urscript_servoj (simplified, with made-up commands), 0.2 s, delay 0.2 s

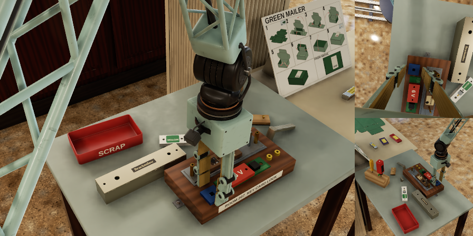R joints -26 39 118 0 23 25, 633 300 82, 0 0 -100, -3 100 0, 58. Torso joints 152. Base. Camera 241 -161 778, 42 66 -63, 84 -54 0
servoj([-0.4615, 0.6846, 2.0514, -0.0022, 0.4036, 0.4377])
rq_move(170)
set_torso([0.152])
set_base([0.000, 0.000, 0.0000])

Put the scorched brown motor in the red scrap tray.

servoj([-0.4810, 0.6195, 1.9365, -0.0014, 0.5849, 0.4564])
set_base([0.000, 0.000, 0.0002])
